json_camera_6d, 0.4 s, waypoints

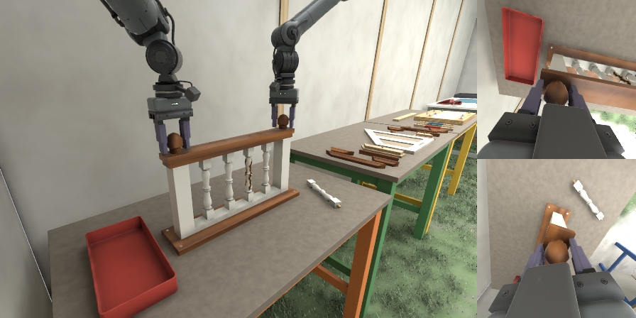R 161 -128 846, 2 94 33, 93 10 -35, 51. L -164 -34 599, 2 94 33, 77 -22 60, 51. Base. Camera 451, -2 -94 -33
{"right": {"position": [0.161, -0.128, 0.846], "rotation": [0.360, -0.315, 0.878, 0.933, 0.103, -0.346], "gripper": 0.051}, "left": {"position": [-0.164, -0.034, 0.599], "rotation": [-0.643, -0.242, 0.727, 0.766, -0.223, 0.603], "gripper": 0.051}, "base": [0.000, 0.000, 0.000]}

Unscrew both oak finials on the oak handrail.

{"right": {"position": [0.162, -0.127, 0.847], "rotation": [0.915, -0.148, 0.375, 0.403, 0.298, -0.866], "gripper": 0.051}, "left": {"position": [-0.164, -0.034, 0.599], "rotation": [0.090, -0.328, 0.940, 0.996, 0.011, -0.091], "gripper": 0.051}, "base": [0.000, 0.000, 0.000]}
